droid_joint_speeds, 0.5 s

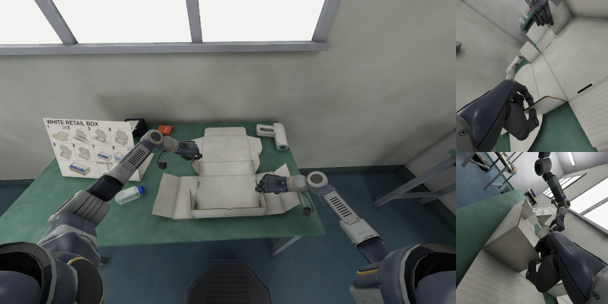R joints 76 41 -95 83 104 -62 -102, 443 -147 811, 29 37 -88, -1 92 38, 0, tips 16 37 105, 19 51 107, 6 45 62, -10 43 56, -22 42 51. L joints 40 57 -72 58 94 -61 -85, 605 170 844, 27 -8 -96, -14 98 -12, 0, tips 18 -37 106, 20 -51 107, 7 -45 63, -10 -43 56, -22 -42 51. Torso joints 588. Base. Head 0 48. Camera 111 0 1448, 67 0 -75, 0 -100 0

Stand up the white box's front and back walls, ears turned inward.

[0.00, 0.00, 0.00, -0.01, 0.00, 0.00, -0.01, 1.00, 0.000, 0.000, 0.000, 0.000, 0.000, 0.000, 0.000, 0.000, 0.000, 0.000, 0.000, 0.000, 0.000, 0.000, 0.000, 0.28, -0.05, -0.23, 0.57, -0.27, 0.10, 0.27, 1.00, 0.000, 0.000, 0.000, 0.000, 0.000, 0.000, 0.000, 0.000, 0.000, 0.000, 0.000, 0.000, 0.000, 0.000, 0.000, 0.001, 0.000, 0.000, 0.000, 0.00, 0.00]
